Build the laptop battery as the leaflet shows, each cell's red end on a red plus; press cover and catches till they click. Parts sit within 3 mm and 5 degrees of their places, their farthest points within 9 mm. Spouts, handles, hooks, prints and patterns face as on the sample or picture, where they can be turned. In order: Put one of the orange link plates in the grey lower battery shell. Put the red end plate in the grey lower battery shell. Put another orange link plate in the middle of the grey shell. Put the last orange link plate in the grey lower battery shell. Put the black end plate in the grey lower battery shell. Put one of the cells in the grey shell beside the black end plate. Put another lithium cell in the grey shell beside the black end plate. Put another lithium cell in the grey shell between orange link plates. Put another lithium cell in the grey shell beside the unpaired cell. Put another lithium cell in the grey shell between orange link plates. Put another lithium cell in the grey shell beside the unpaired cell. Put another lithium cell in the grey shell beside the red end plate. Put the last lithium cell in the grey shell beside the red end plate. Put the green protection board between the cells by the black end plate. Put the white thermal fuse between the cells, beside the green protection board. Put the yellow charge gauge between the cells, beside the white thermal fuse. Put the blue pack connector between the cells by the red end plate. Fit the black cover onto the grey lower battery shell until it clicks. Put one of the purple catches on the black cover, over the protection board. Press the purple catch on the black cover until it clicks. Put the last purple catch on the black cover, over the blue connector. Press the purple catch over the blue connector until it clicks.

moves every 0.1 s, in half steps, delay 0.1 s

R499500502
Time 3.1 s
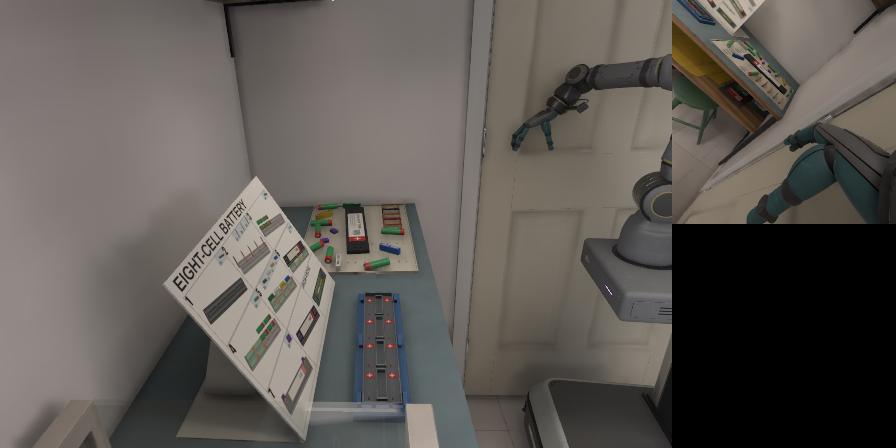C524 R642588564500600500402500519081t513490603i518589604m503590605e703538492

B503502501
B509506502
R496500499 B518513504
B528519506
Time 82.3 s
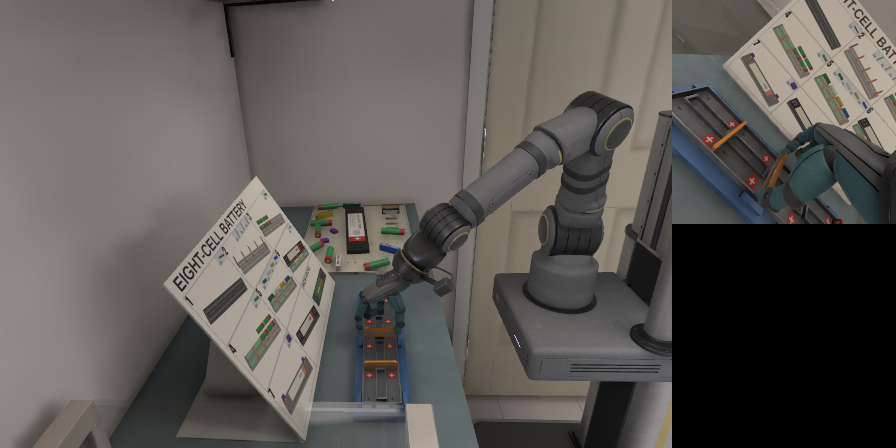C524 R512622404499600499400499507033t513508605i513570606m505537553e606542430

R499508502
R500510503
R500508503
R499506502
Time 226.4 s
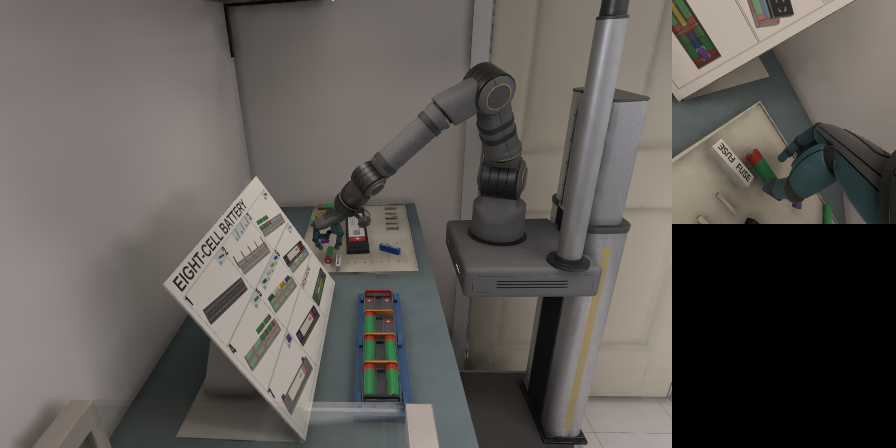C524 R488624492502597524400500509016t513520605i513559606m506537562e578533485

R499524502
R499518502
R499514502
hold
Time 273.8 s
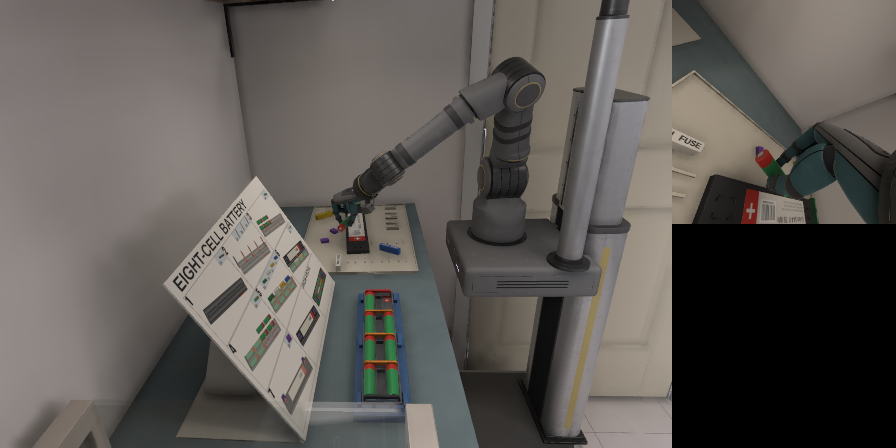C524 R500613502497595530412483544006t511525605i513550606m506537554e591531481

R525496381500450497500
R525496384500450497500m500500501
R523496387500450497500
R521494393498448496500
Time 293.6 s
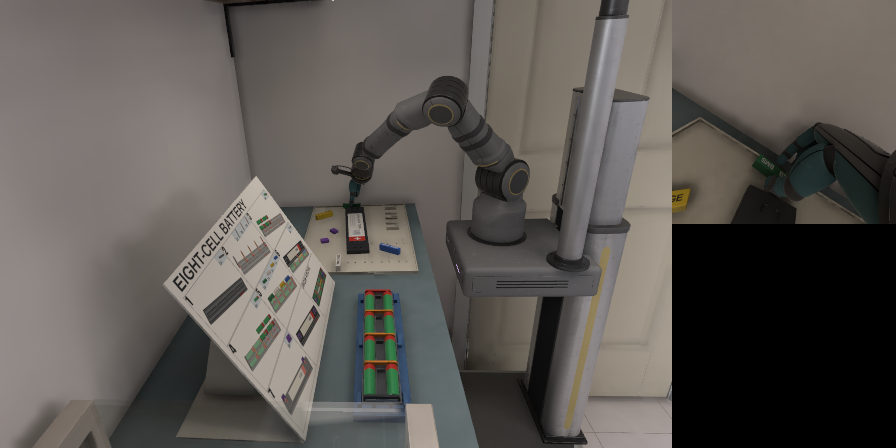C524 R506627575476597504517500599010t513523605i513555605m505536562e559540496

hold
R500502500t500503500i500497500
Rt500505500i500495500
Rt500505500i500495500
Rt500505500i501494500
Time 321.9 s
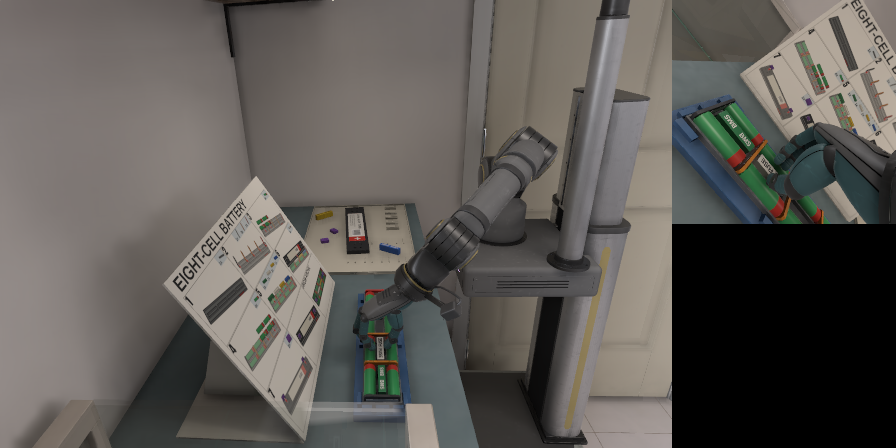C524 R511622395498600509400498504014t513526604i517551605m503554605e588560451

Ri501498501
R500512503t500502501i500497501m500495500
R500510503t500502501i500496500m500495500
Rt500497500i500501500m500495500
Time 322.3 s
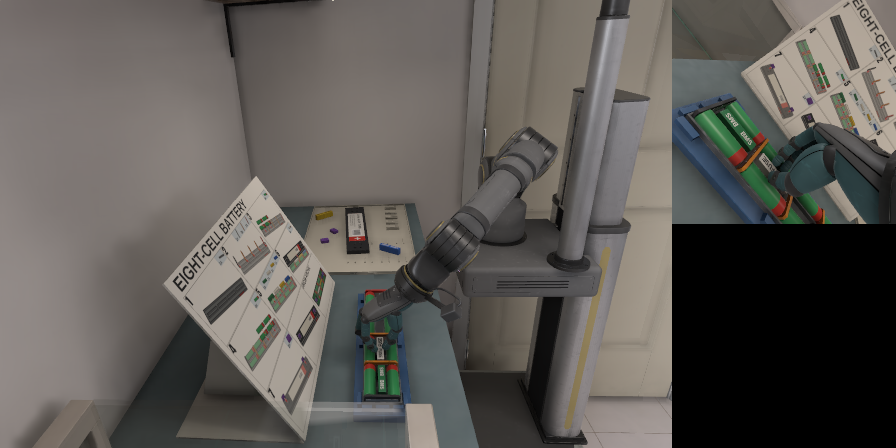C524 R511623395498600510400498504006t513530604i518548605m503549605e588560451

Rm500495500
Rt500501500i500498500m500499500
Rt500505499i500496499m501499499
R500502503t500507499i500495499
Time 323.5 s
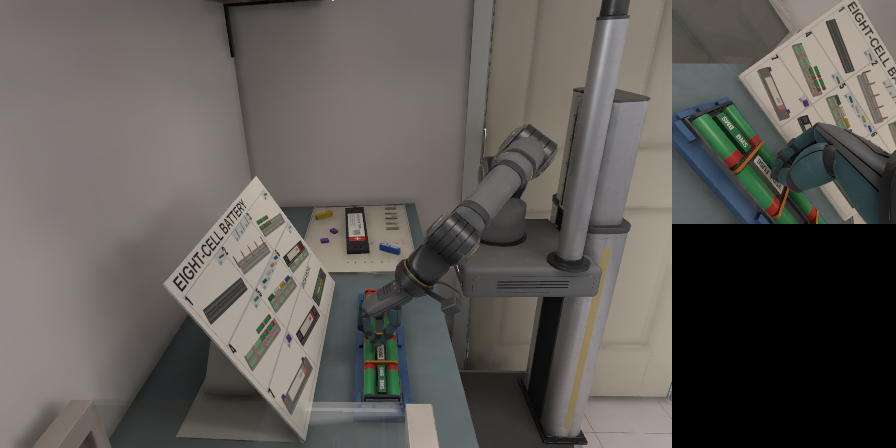C524 R511620395498600510400498504000t513535603i517543604m504544604e588559452

hold
R495490516t500496500i500504499m500506500
R493480532500502500500t500490500i500511500m500512500
R489470557500504500500t500489500i501515501m500513500
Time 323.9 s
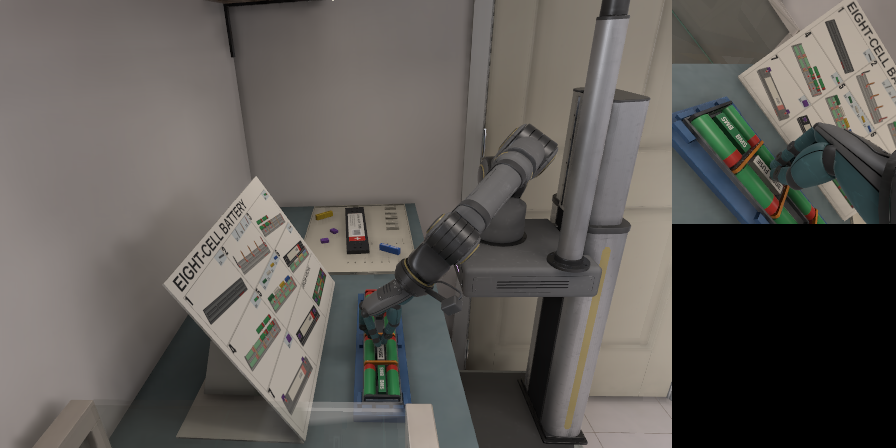C524 R511620395498600510400498504000t512534604i518543606m504543605e588559452

R486466578500506500500i500510500
R483468602498512499500e525444537
R479472620498518499500e524444541
R478480631498524499500
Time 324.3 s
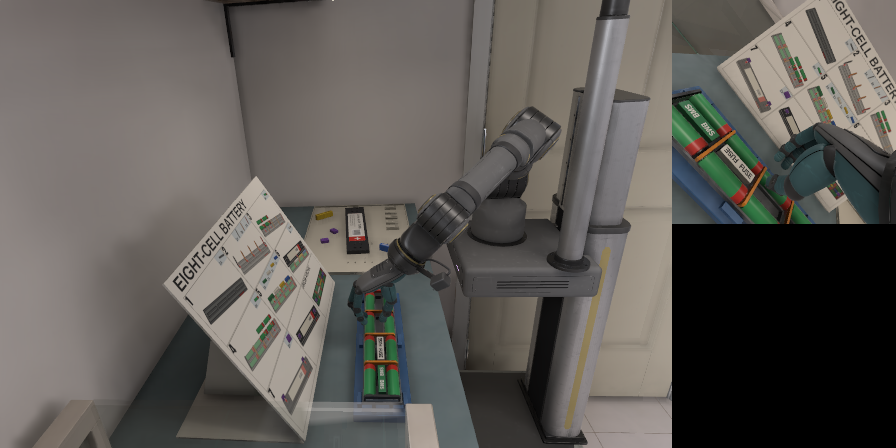C524 R509615406498600509400498507019t512524604i518556606m504555605e591551457

R476488637498526499500
R476494640497526500500
R476498640497526500500
R476500640497528500500
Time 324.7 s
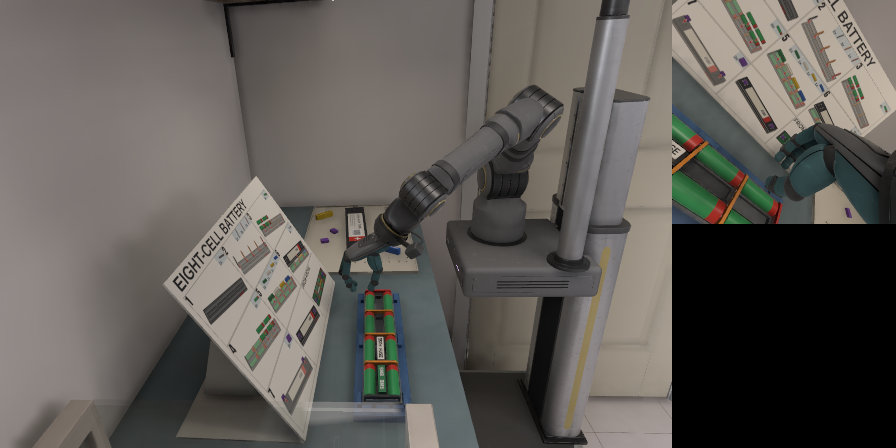C524 R505612428500600508402498520020t512523604i518556605m504556605e594542464

R476500640498528499500
R476500640498528499500
R475500642498528499500
R476500640499526502500
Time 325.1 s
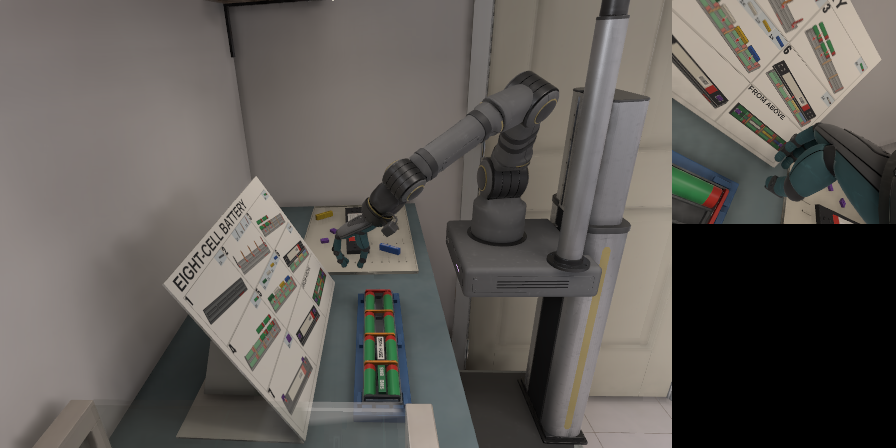C524 R502612451501600506407499536020t512523604i518556605m504556605e594537471

R476500640499526502500
R476500640499528502500
R476500640497528500500
R476500640497528500500
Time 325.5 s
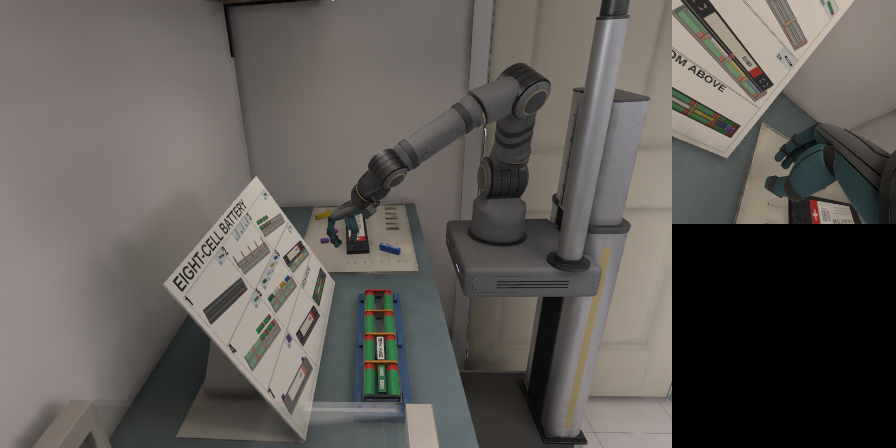C524 R498612474501600505413499549020t512523604i518556605m504556605e591534476

R476498640497526500500
R476498640499526502500
R476498640499528502500
R476500640499528502500
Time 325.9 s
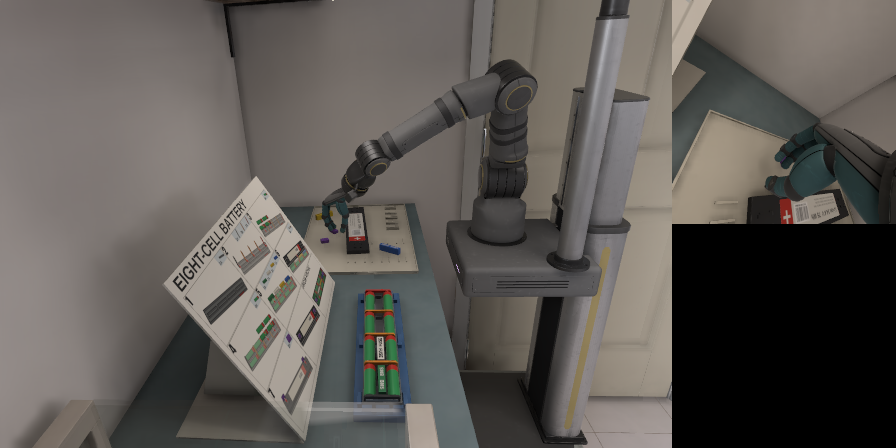C524 R494612497502600503422500562020t512523604i518556605m504556605e586532481

R476500640499528502500
R475500642499526502500
R476500640499526502500
R476500640499526502500
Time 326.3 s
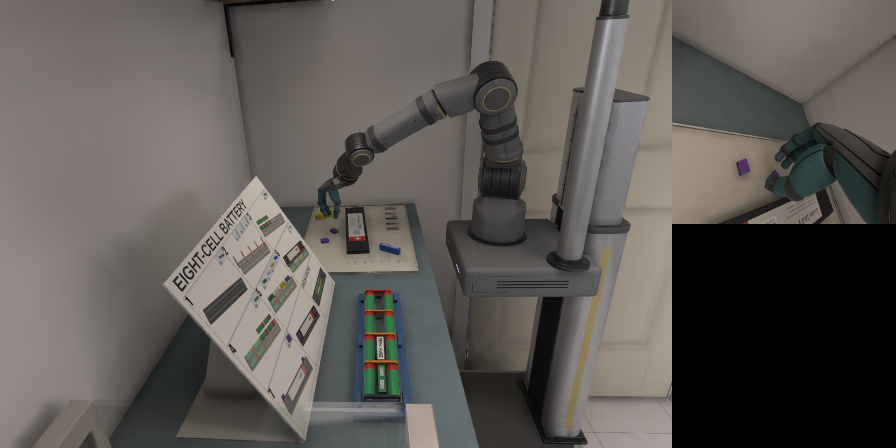C524 R490612519501600501432500574020t512523604i518556605m504556605e578533485

R477500636499526502500
R481504628499522502500
R482506617499516502500
R484512601
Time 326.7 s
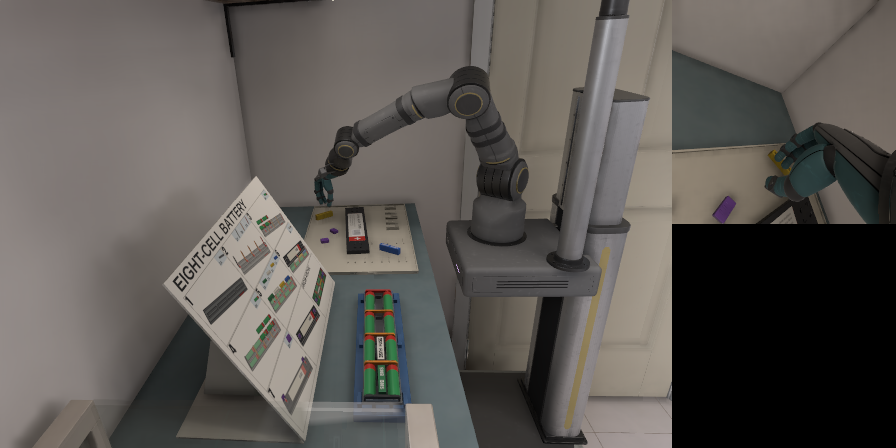C524 R486612542501600500444500583020t512523604i518556605m504556605e568535490

R486518582499506502500
R491526556
R494530531
R498528513
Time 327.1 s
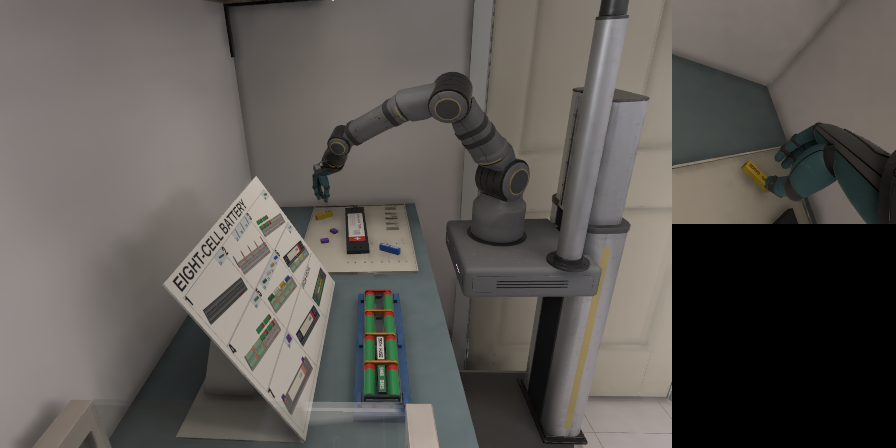C524 R484615556500600500448501585020t512523604i518556605m504556605e561538497

R499522504
R502516501
R502510501
R500506500
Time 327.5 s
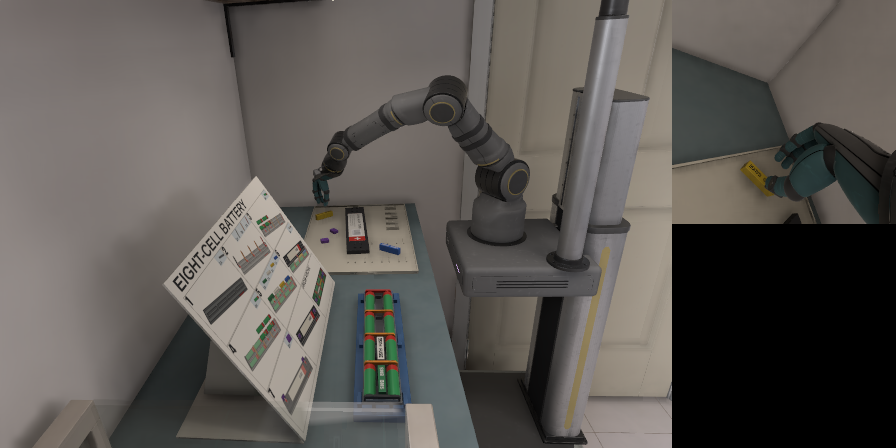C524 R483619558500600500448500585020t512523604i518556605m504556605e559540497

R499504502
hold
hold
hold
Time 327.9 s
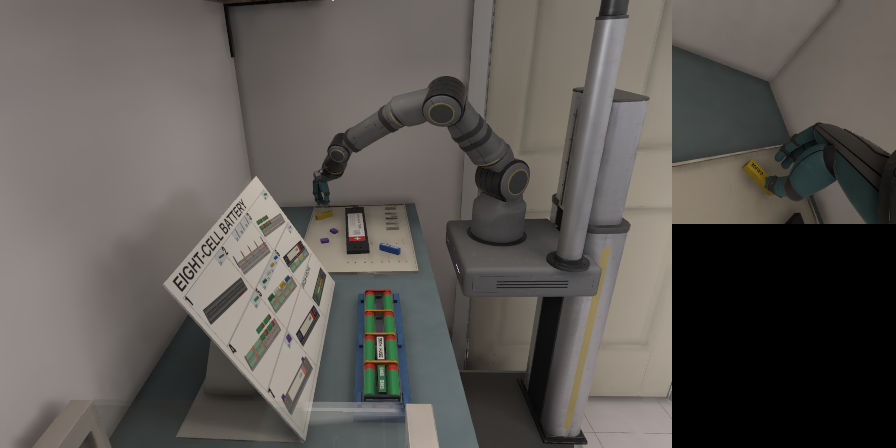C524 R483620558500600500448500585020t512523604i518556605m504556605e559540497

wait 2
R500506500
R498514499
R498522499
R500526500
R500528500
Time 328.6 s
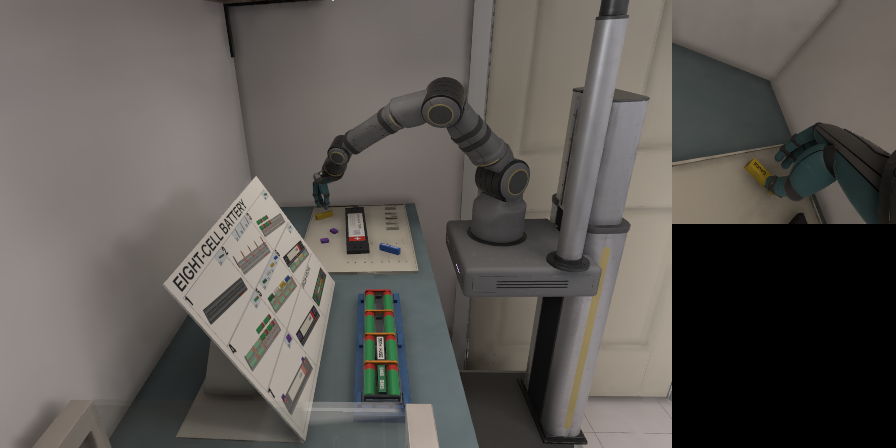C524 R483622557500600500448500585020t512523604i518556605m504556605e558541497

R500526500
R500520500
R500514500
hold
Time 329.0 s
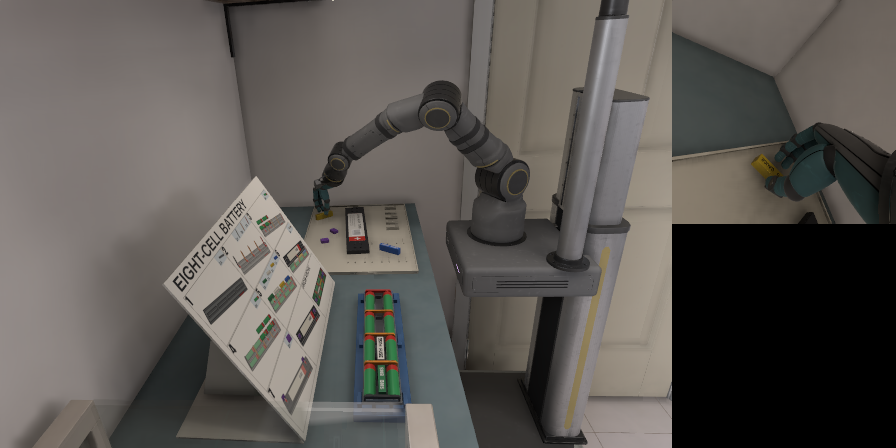C524 R483626557500600500448500585020t512523604i518556605m504556605e556542497

hold
hold
hold
R500502503t500505500i500495500m500495500
hold
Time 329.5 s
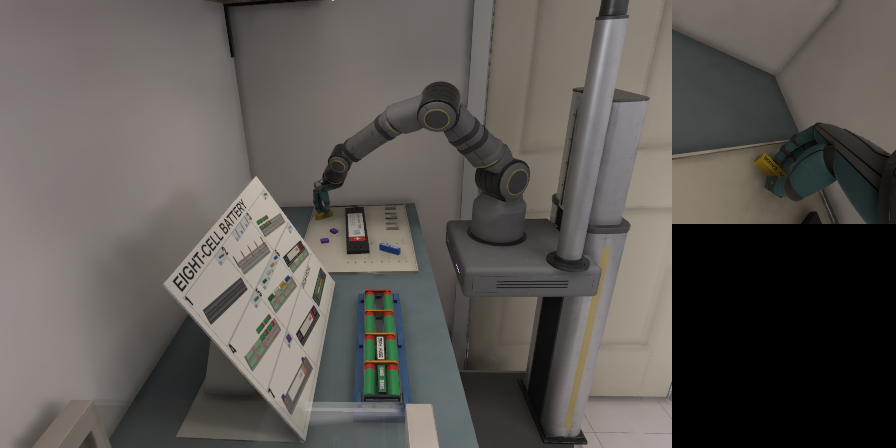C524 R483627557500600500448500585020t512523604i518556605m504556605e556543497

Rt500505500i500495500m500495500
Rt500505500i500495500m500495500
R500500500t500504500i500495500m500495500
Rt500499500m500497500
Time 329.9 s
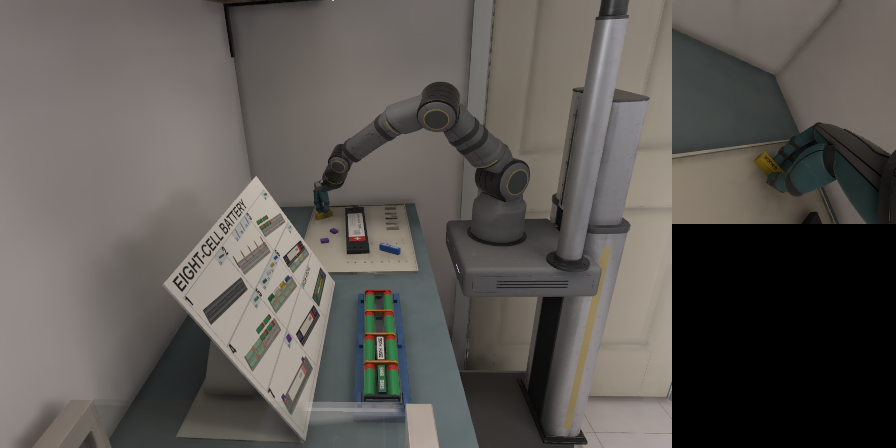C524 R483627557500600500448500585009t512528605i518550606m504550606e555543497

Rt501504499i500497499m500499499
R500500500t501509497i499496498m500498498
R500492500t501513495i499495497
R500482500t501512496
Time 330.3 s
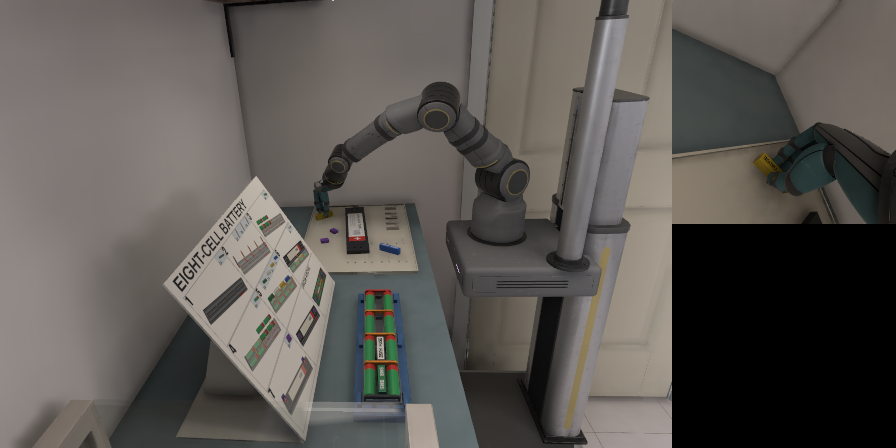C524 R483627557500600500448500585008t513528605i518549605m504549605e555543497

R499466502i500492497m500496498
R500456503m500495498
R499454502
R500458500
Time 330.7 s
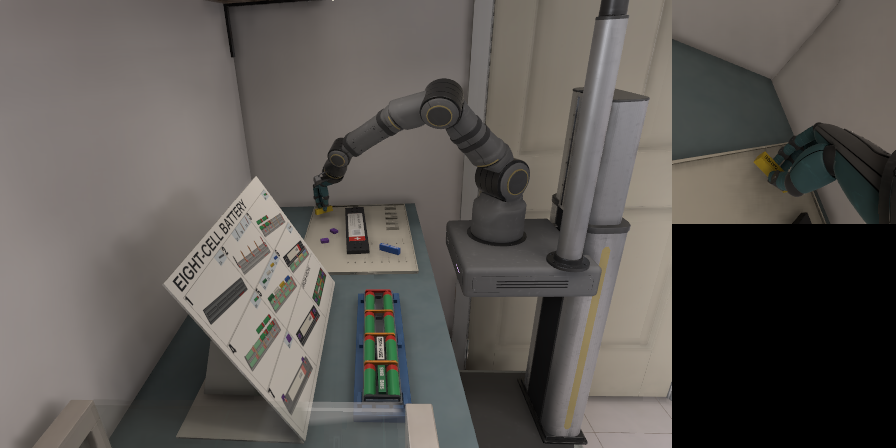C524 R483622557500600500448500585007t513530604i518549605m504549605e557541497

R500470500
hold
hold
hold
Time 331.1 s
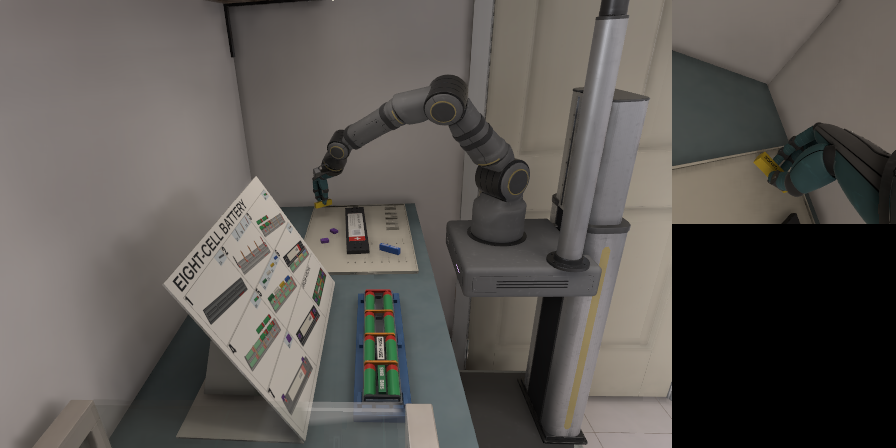C524 R483618557500600500448500585007t512529604i518549605m504549605e559539497

hold
R502492487500498500500
R507484468
R512476441502494501500
R516472419502492501500
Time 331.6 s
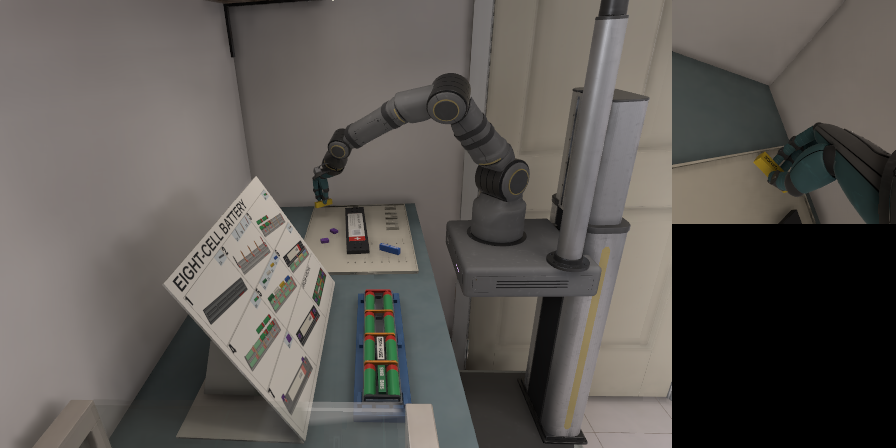C524 R484616554500600500447500585007t512529604i518549605m504549605e561539496

R521476396500484500500
R525480378500478500500e569474459
R527488368500474500500
R528494363501472498500
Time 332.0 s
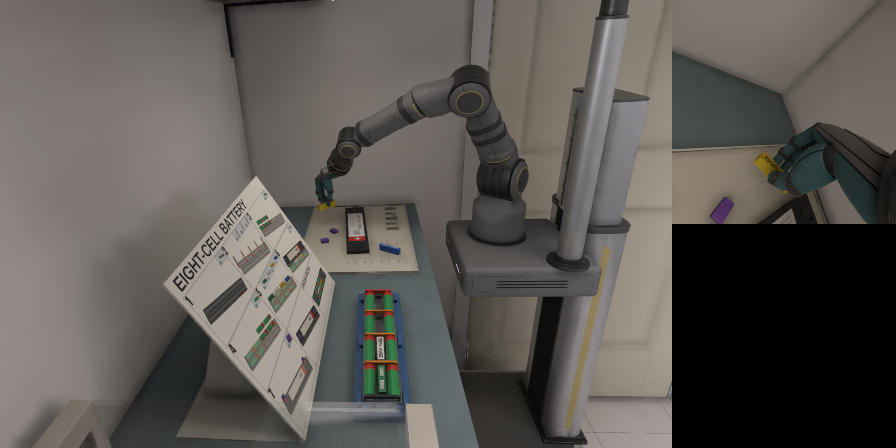C524 R487612537499600500439499580007t512529604i518549605m504549605e570534490

R528498363501470498500
R530500362500470500500
R528500361500470500500
R529500359500470500500
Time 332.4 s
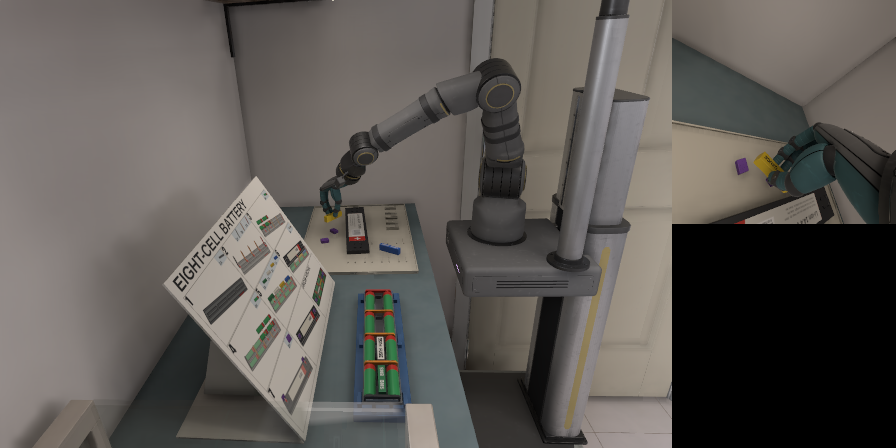C524 R492612514499600501427498568007t512529604i518549605m504549605e582532485

R528500361500470500500
R530498362500470500500
R530500362500470500500
R528500361498470499500
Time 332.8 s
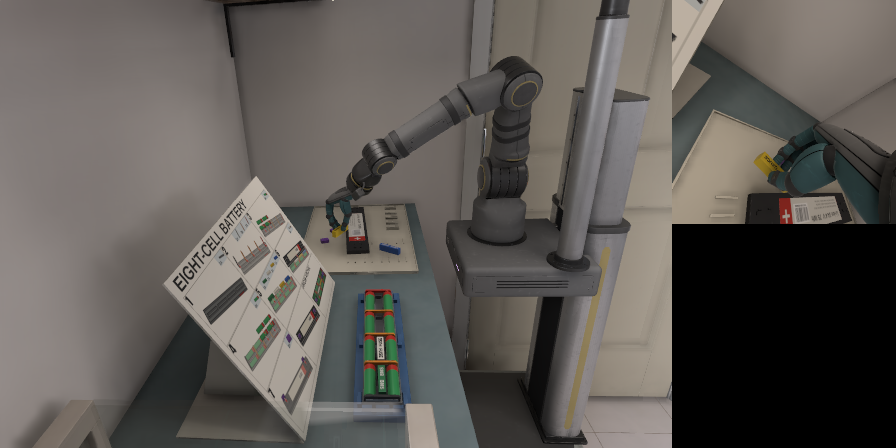C524 R497612491498600501417498555007t512529604i518549605m504549605e590531482

R528500361498470499500
R528500361498470499500
R528498361500468500500
R530500362500468500500
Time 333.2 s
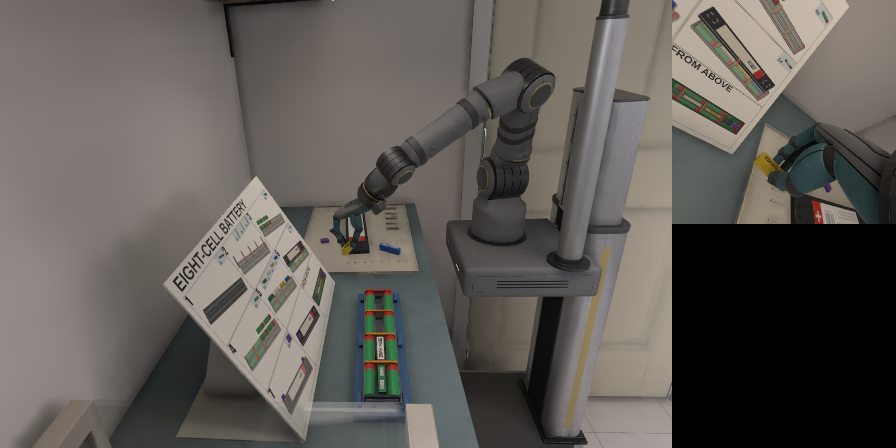C524 R501612468498600501408498540007t512529604i518549605m504549605e595532479

R528500363499470502500
R528500363499470502500
R527500362499470502500
R527500365500470500500
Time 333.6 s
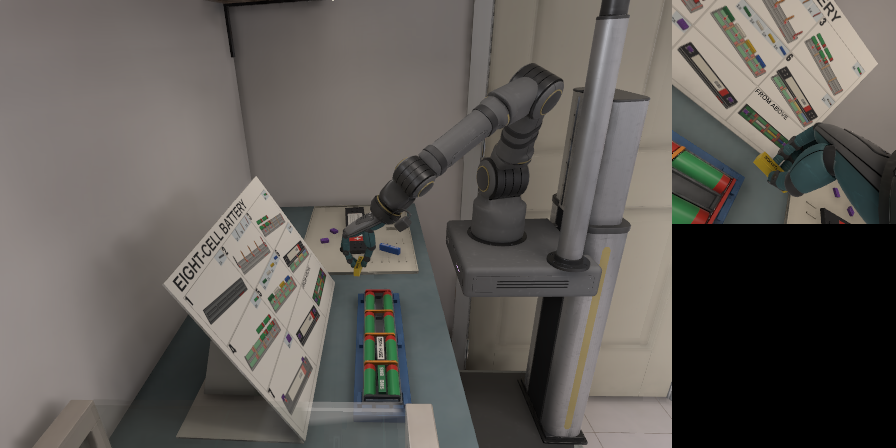C524 R506612444497600501403497523007t512529604i518549605m504549605e598534474

R527500372498476499500
R524502385498480499500
R521504400498486499500
R517508418
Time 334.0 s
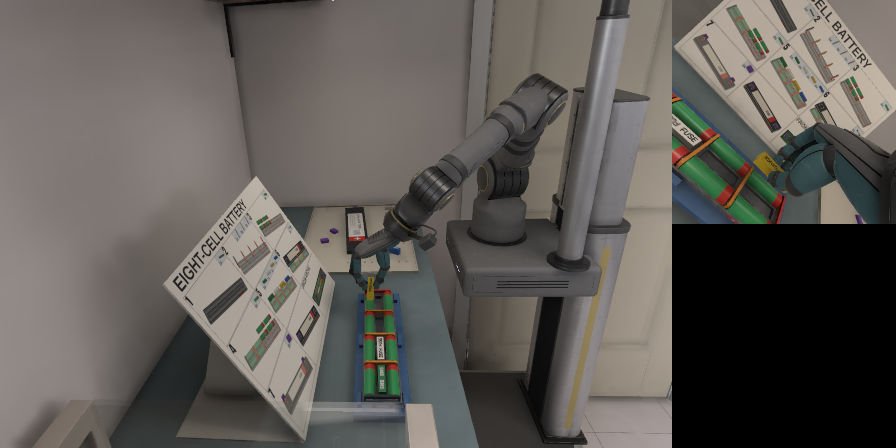C524 R510612423497600501401497510007t512529604i518549605m504549605e597538468

R512516441499496502500
R508522463
R503524482
R500524493
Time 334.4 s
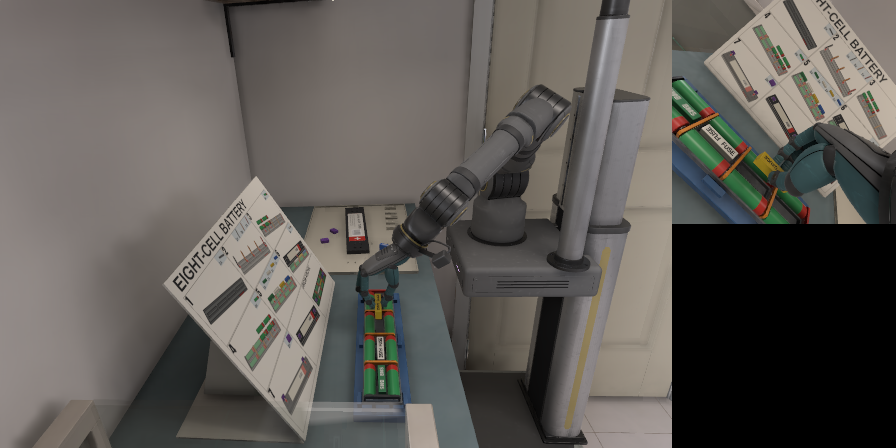C524 R513615414497600501400497507007t512529604i518549605m504549605e597543463

R498520499
R499518502
R499512502
hold
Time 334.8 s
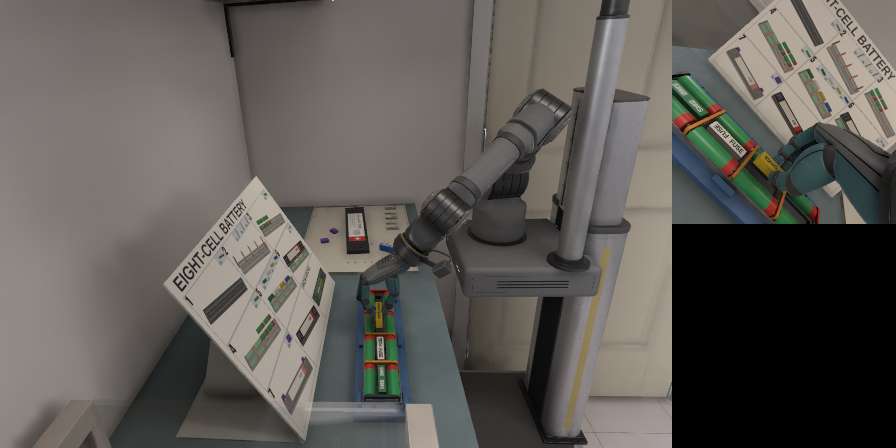C524 R513618413497600501400497507007t512529604i518549605m504549605e597545461

hold
hold
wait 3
R499502502506500499500
R499506502511500498500
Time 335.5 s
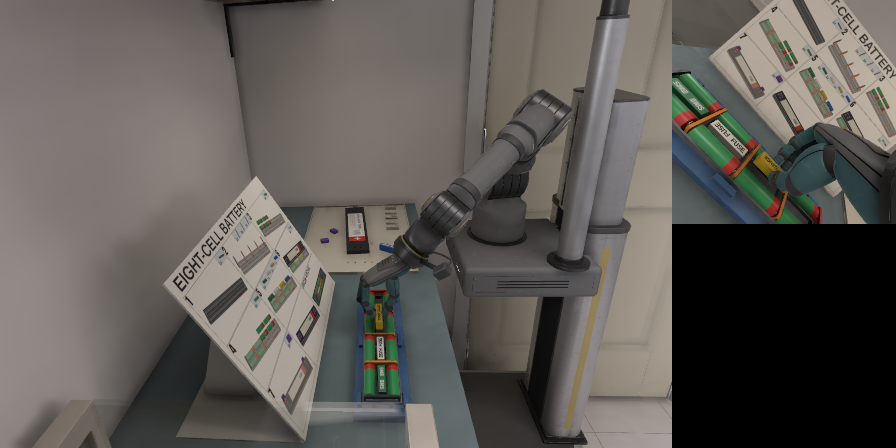C524 R513619413497600501400497507007t512529604i518549605m504549605e597545461

R497510500518500499500
R498512499520500497500
R498512499517500498500
R499510502511502498500
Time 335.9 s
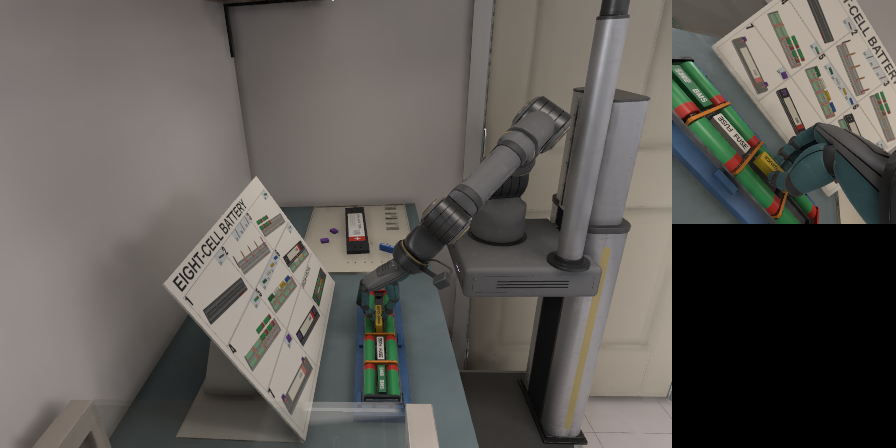C524 R513621413498599510400497507007t512529604i518549605m504549605e596548459

R499508502507500500500
R502506501
R503504500
R503504500
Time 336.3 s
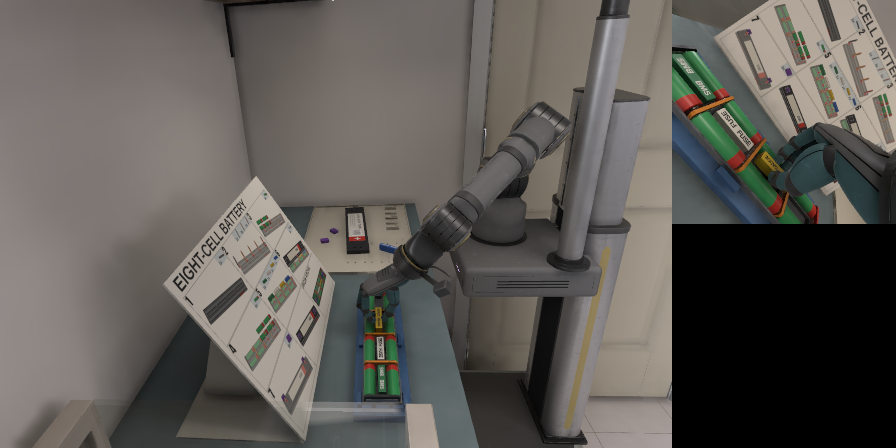C524 R513622413498599514400497507007t512529604i518549605m504549605e595550457

R501502498
R498502499
R497502498
hold
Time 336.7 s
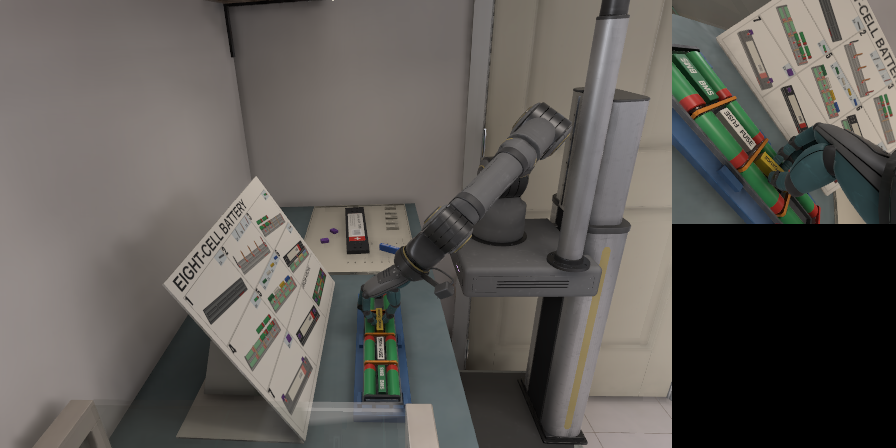C524 R513622412498599514400497507007t512529604i518549605m504549605e595550456

hold
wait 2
Rt501508498i499494499m500496499
Rt500503499i500498499m500499499
Rt500499500i500501500m500501500
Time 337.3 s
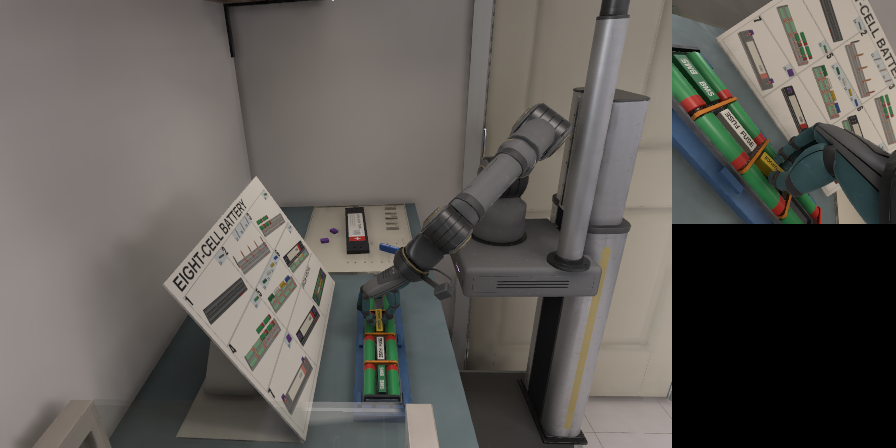C524 R513622412498599514400497507007t512529604i518549606m504550605e595551456

Rt500499500i500502500m500501500
Rt500498500i500502500m500502500
Rt500497500i500503500m500502500
Rt500495500i500504500m500503499
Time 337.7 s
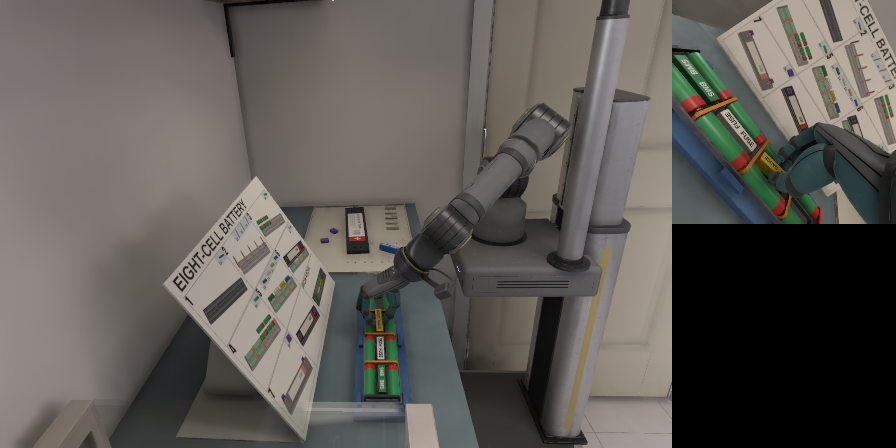C524 R513622412498599514400497507009t512529604i518550605m504552605e595551456

Ri500504500
Rt501494501i500505501m500501500
hold
Rt501494501i501505501
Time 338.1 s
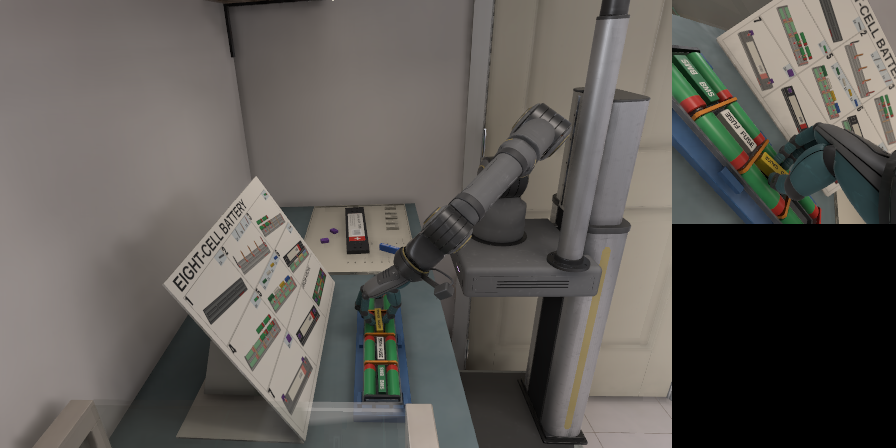C524 R513622412498599514400497507012t512528603i518551604m504554605e595551456

Rt501493501i501505501
R500500503t501493502i501506501
Rt501493502
Rt500492502
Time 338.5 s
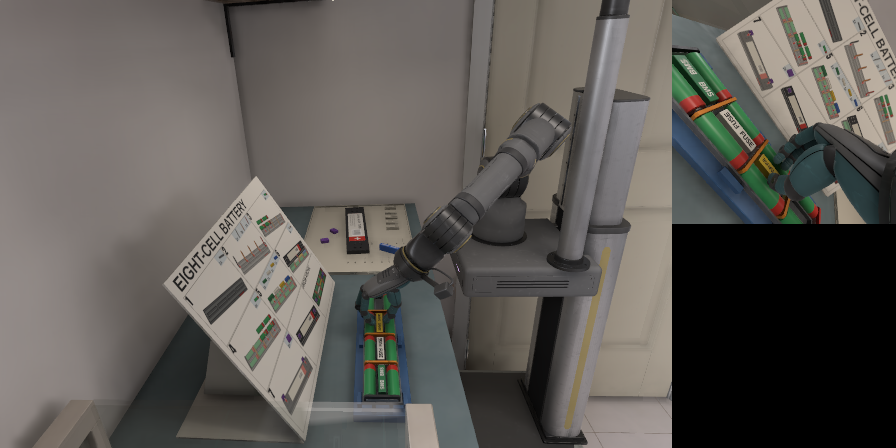C524 R513622412498599514400497507013t512527603i518552604m504554605e595551456

Ri500506502
R499502502
Rt500492501
hold
R499496502t501491501i500506500m500502500
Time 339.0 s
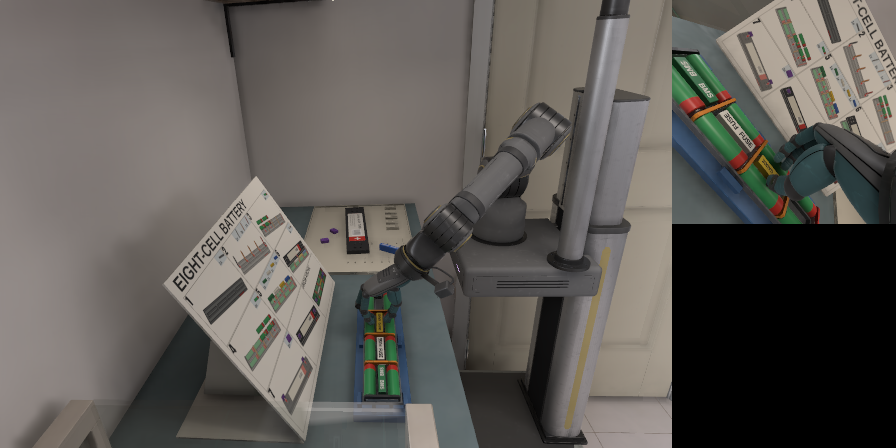C524 R513622412498599514400497507016t512525604i518554605m504554605e595550456

R500480503i500507500
R501462516500504500500t501493501
R503450535500510500500t500502500i500499500
R507452553498520499500t500505500i500496500
